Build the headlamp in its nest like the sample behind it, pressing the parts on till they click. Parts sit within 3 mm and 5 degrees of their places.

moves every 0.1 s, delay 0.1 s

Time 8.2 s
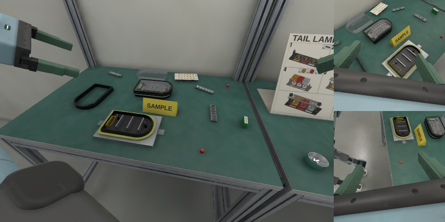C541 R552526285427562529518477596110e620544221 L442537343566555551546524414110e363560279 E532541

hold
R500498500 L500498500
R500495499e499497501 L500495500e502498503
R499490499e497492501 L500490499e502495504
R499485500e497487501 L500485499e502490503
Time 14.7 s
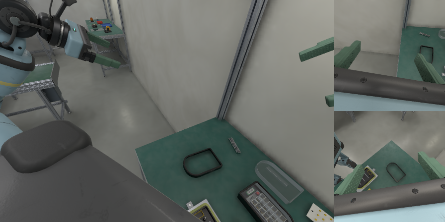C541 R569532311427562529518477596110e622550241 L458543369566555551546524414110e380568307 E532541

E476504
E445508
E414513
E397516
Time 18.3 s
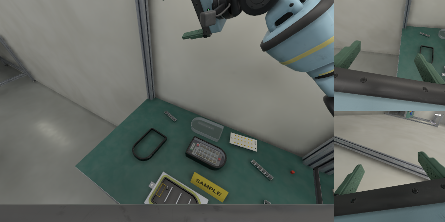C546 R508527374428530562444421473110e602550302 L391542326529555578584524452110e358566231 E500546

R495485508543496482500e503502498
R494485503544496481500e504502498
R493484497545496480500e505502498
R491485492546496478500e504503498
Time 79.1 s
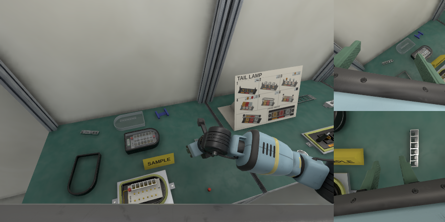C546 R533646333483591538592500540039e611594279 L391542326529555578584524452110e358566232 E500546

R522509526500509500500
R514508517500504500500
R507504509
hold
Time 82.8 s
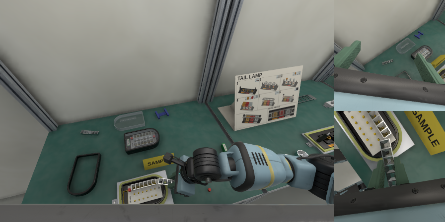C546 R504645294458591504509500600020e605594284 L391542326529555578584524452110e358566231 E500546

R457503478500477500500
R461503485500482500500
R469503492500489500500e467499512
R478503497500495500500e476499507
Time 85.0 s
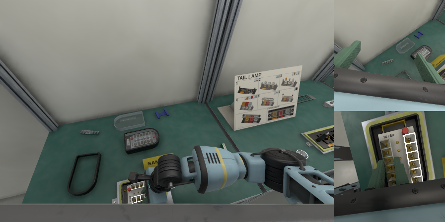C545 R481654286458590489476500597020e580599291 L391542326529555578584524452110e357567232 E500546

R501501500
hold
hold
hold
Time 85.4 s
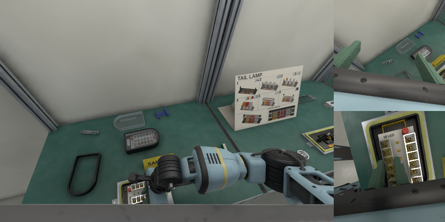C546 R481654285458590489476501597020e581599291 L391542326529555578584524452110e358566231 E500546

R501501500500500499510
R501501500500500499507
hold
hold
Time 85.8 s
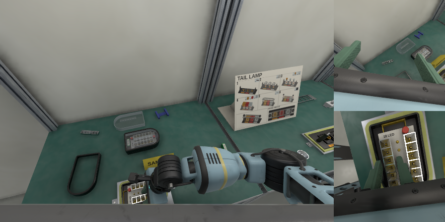C546 R482654285459591489476501597027e580599291 L391542326529555578584524452110e358566231 E500546

hold
hold
R500488500 L494510505499498497500
R502477501 L488520511498496494500
R511474507500502500500 L485532518496494490500
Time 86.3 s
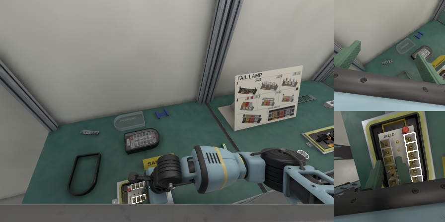C546 R482651285459591489476501597027e581597292 L389544327530555578586521453110e358569231 E500546

R522476514500505500500 L486541523495494488500
R533480522500508499500 L492547527494494488500
R539484526499510500500 L498549529493494489500
R541489527500511500500 L505548530492495491500
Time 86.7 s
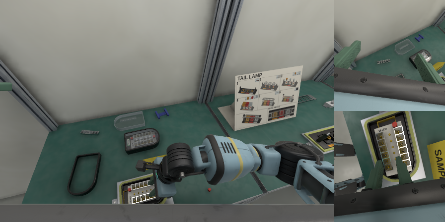C546 R493641292459591493485501599027e594591292 L385563338532556577592502460110e360573231 E500546

R540492526500511500500 L510546529493497493500
R538493524500510500500 L513542527493498494500e503502520
R537495523500510500500 L517539526492498495500e509516528
R537496524500510500500 L520538526492498497500e513521532
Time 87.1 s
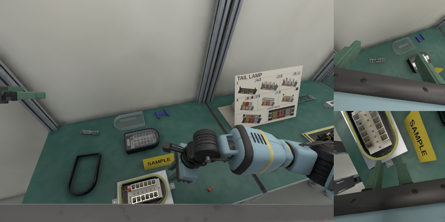C546 R510637304458591500501500600027e609586287 L389582350535561571593488465110e361574240 E500546

R540498526500511500500 L524542527491498498500
R543497528500512500500 L527544528490498499500
R545498529500512500500e527483483 L527546527488498502500
R546499529500512500500 L524549524487497504500
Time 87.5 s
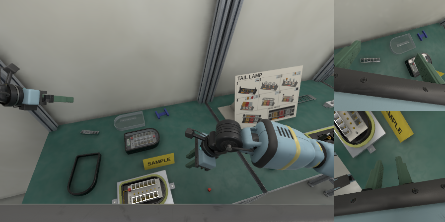C546 R528635315458591507518501598027e622579279 L400601362535570563593480470110e370584256 E500546

R545499529500511500500 L518553520486495507500
R544500528500511500500 L509557514485494509500
R545501528500511500500 L497559507485493511500
R544502528500510500500 L487558501486492511500
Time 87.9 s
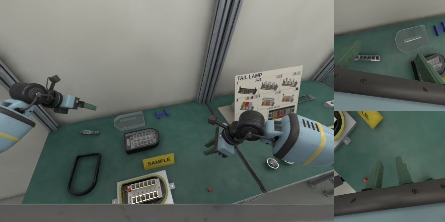C546 R548635327460591514535501594027e630574272 L406625370522585548597486480110e381589270 E500546

R541503526500509499500 L480553495488491510500
R536504523501507499500 L478544492490492509500
R527504517501505500500 L481532492492494507500
R518503511 L488520495495497504500
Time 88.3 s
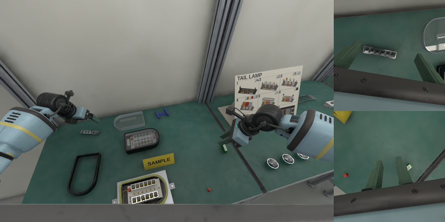C546 R563636337462591519545500589027e632573269 L399644368506594535600496492110e385592272 E500546

L495509498498499502500
hold
R500500500
hold
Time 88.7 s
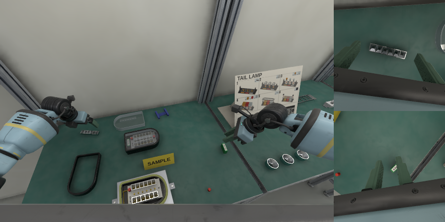C546 R568637340463591520547500588027e633572269 L396650367501595531600500495110e386592274 E500546

hold
L500506496500501500500
L501514492500503500500
L501520493
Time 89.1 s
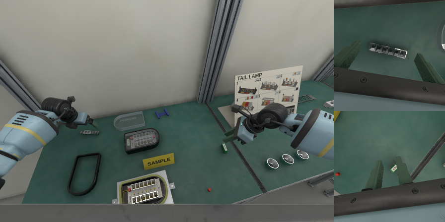C546 R568637340463591520547500588027e633572269 L396653365502595531600500493110e386593272 E500546

L501521498
L500520500
L500518500
L500510500
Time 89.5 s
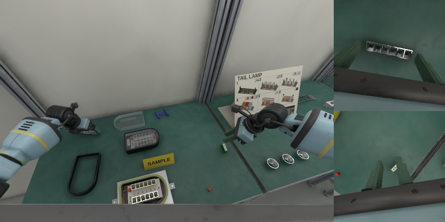C546 R568637340463591520547500588027e633572269 L396661365502595531600500493110e388596272 E500546

L500503500
hold
hold
L500500500500500500460
L500500500500500500460
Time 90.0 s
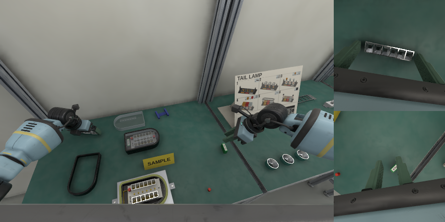C546 R568637340463591520547500588027e633572269 L396662365502595531600500493104e388596272 E500546

L500500500500500500460
L500500500500500500490
L500498500500500500490
L500488500500500500490
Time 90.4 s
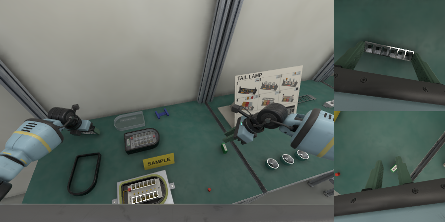C546 R568637340463591520547500588027e633572269 L396662365502595531600500493095e388596272 E500546

L502478499
L510476491500499500500
L521479481500498500500
L530483473500497500500
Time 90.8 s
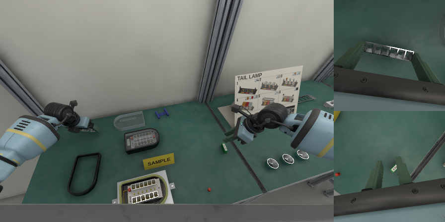C546 R568637340463591520547500588027e633572269 L400653362502595531600500494095e385594270 E500546

L535486469500496500500
L538490467499495500500
L539493467499495499500
L540495466500496499500
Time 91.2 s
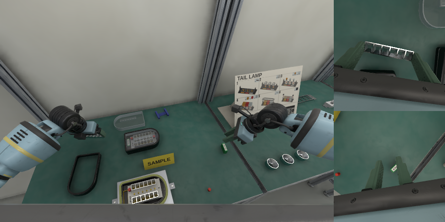C546 R568637340463591520547500588027e633572269 L415647348500595531600500500095e381595263 E500546

L539496466500496500500
L539497467499495500500
L539498467499495500500e513517495
L539498466500495500500
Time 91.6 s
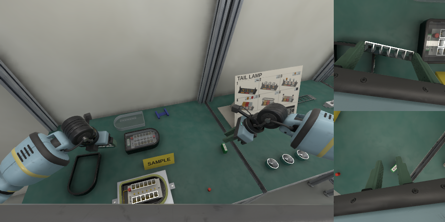C546 R568637340463591520547500588027e633572269 L432646334498595531600500507095e382600259 E500546

L539499466500495500500
L539499466500496500500e516512502
L540499467500496500500e512504511
L539500467500495500500e512499518
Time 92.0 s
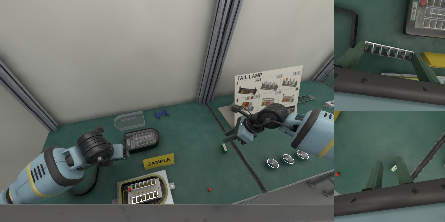C546 R568637340463591520547500588027e633572269 L452645317495595531599500515095e390607259 E500546

L540501466499495500500e515499521
L540502466499496500500e520500523
L539502467500496500500e524501524
L537503468500496500500e526500525
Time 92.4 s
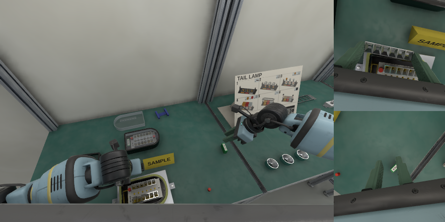C546 R568637340463591520547500588027e633572269 L469645302493595531598500522095e399607269 E500546

L534503471e527498525
L526503477499499499500e523498520
L518503484499499500500e517498514
L510502492e510499507
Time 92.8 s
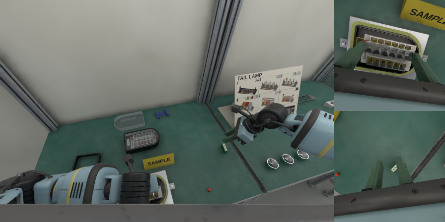C546 R568637340463591520547500588027e633572269 L480646291492595530597500525095e409606277 E500546

Le503499502
hold
hold
L498504499500500499500e495498500
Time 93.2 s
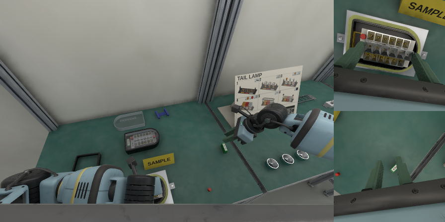C546 R568637340463591520547500588027e633572269 L481647291492595530597500525095e410606278 E500546

L496509497499500499500e492496501
L497510498499500499500e494495502
L499510500e497495503
R500500500 L500511500e498496503
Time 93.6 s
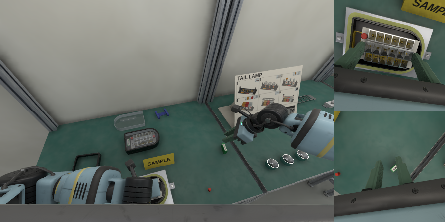C546 R568637340463591520547500588027e633572269 L480651290493595529597499525095e407604279 E500546

L500513500e499497503
L500514500e500495506
L500516501e500494507
L500517501e499497503
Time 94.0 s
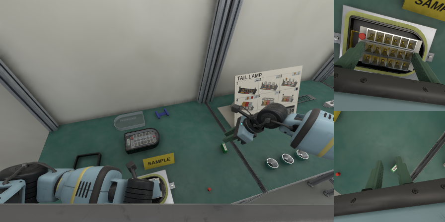C545 R568637340463591520547500588027e633573270 L480654291493595530597499525096e408602283 E500546

L500515500e499500500
L500508500e500496505
L500501500e501491510
L500500500e501493507
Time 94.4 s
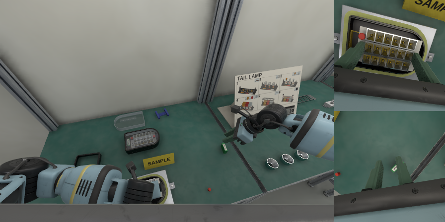C546 R568637340463591520547500588027e633573269 L480653290493595530597499525096e408599285 E500546

hold
L500500500
hold
L500500500500500500510
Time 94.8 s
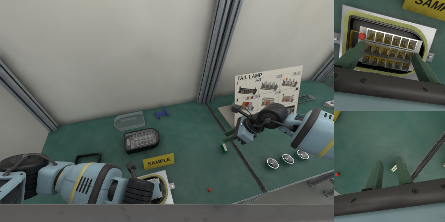C546 R568637340463591520547500588027e633572269 L480653290493595529597499525096e408598285 E500546

L500500500500500500507
hold
hold
hold
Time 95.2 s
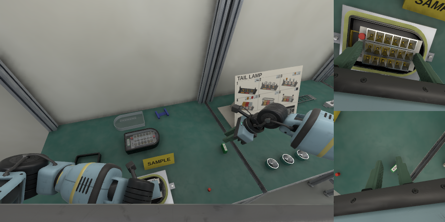C546 R568637340463591520547500588027e633572269 L480653290493595529597499525103e408598285 E500546

hold
L501488500e501491509
L503478501500502500500e505481518
R500500500 L517479502501508499500e516475525
L531487503501516499490e526479524
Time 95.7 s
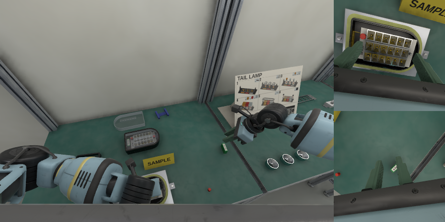C546 R568637340463591520547500588027e633572269 L483647290496595530598498520103e411591292 E500546

L544493504501524499500e532486520
L550498504501529499468e534491516
L553500504502531498500e534491513
L553502505503532498466e532490511
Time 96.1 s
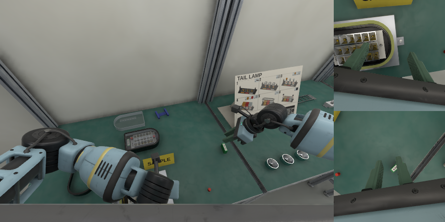C546 R568637340463591520547500588027e633572269 L504645292510594531598497479068e425586300 E500546

L552503504503532498500e532490509
L552505503503531499479e533491507
L552506504503531499500e534491505
L551506504503529499500e533491503
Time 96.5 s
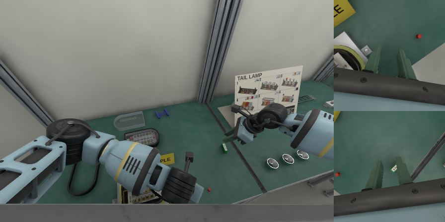C546 R568637340463591520547500588027e633572269 L527647294525593527577498436032e441582303 E500546

L548508503503526499500e533494500
L543508502503521499500e531496498
L532508502502514499500
L522507502501508499500
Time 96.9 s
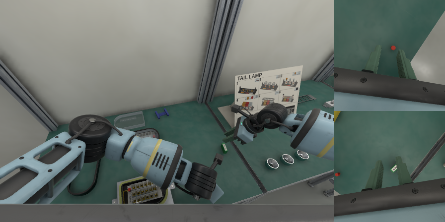C546 R568637340463591520547500588027e633572269 L544650295534592522555500416032e452580303 E500546

L511504501
hold
hold
L497506497
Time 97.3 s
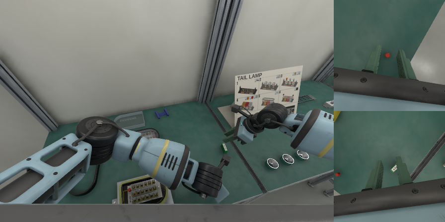C546 R568637340463591520547500588027e633572269 L548651295535591521551500414032e456580302 E500546

L496513495499500500500
L497517497
L499519499
L500519500
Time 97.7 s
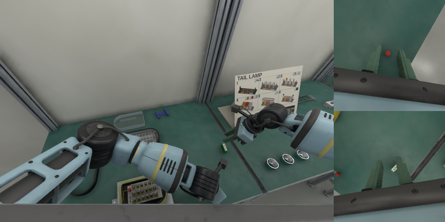C546 R568637340463591520547500588027e633572269 L547657294535591520551499414032e455583301 E500546

L500516500
L500509500
hold
hold
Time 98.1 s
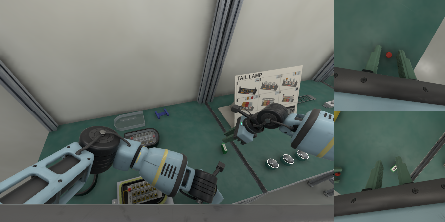C546 R568637340463591520547500588027e633572269 L547663294535591520551499414032e456587299 E500546

hold
L500500500500500500468
hold
hold
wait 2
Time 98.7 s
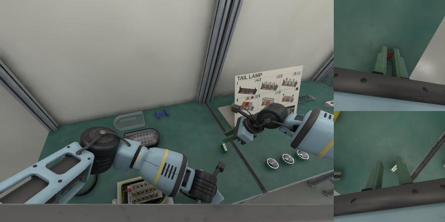C546 R568637340463591520547500588027e633572269 L547663294535591520551499414011e456587299 E500546

hold
L500494500
L500482500e499488506
L494475500500501500500e493483510
